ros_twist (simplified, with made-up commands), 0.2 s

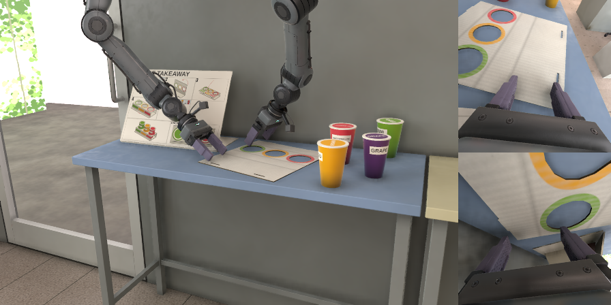R 368 -58 24, -4 57 -82, -100 -7 0, 94. L 156 -66 21, 15 -78 -60, -98 -19 0, 64. Base. Camera -711 -1023 411, 67 69 -29, 71 -70 -3

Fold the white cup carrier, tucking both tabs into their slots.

right_twist: {linear: {x: -0.007, y: 0.000, z: -0.030}, angular: {x: 0.00, y: 0.00, z: 0.00}}
right_gripper: {position: 0.094}
left_twist: {linear: {x: -0.009, y: 0.010, z: -0.032}, angular: {x: 0.00, y: 0.00, z: 0.00}}
left_gripper: {position: 0.064}
cmd_vel: {linear: {x: 0.000, y: 0.000}, angular: {z: 0.00}}
